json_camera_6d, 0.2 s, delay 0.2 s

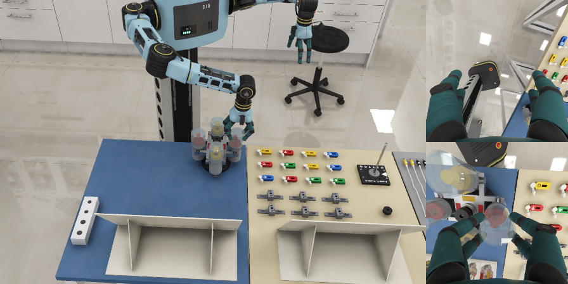R 93 -30 1593, -10 72 68, 99 5 9, 39, tips 19 -27 130, 19 28 131, -19 27 131, -19 -26 130. L 363 -381 1768, -2 73 68, 21 67 -71, 112, tips 19 66 131, 19 -66 131, -19 -66 131, -19 66 131. Base. Camera 1226, 2 -73 -68
{"right": {"position": [0.093, -0.030, 1.593], "rotation": [-0.026, -0.687, 0.726, 0.995, 0.053, 0.086], "gripper": 0.039, "thumb": [0.019, -0.027, 0.130], "index": [0.019, 0.028, 0.131], "middle": [-0.019, 0.027, 0.131], "ring": [-0.019, -0.026, 0.130]}, "left": {"position": [0.363, -0.381, 1.768], "rotation": [0.977, -0.129, 0.170, 0.213, 0.672, -0.710], "gripper": 0.112, "thumb": [0.019, 0.066, 0.131], "index": [0.019, -0.066, 0.131], "middle": [-0.019, -0.066, 0.131], "ring": [-0.019, 0.066, 0.131]}, "base": [0.000, 0.000, 0.000]}

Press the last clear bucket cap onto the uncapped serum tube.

{"right": {"position": [0.089, -0.027, 1.595], "rotation": [-0.025, -0.682, 0.731, 0.995, 0.050, 0.081], "gripper": 0.024, "thumb": [0.018, -0.005, 0.123], "index": [0.019, -0.007, 0.116], "middle": [-0.019, -0.007, 0.116], "ring": [-0.019, 0.007, 0.116]}, "left": {"position": [0.363, -0.381, 1.767], "rotation": [0.977, -0.130, 0.170, 0.213, 0.673, -0.709], "gripper": 0.112, "thumb": [0.019, 0.066, 0.131], "index": [0.019, -0.066, 0.131], "middle": [-0.019, -0.066, 0.131], "ring": [-0.019, 0.066, 0.131]}, "base": [0.000, 0.000, 0.000]}
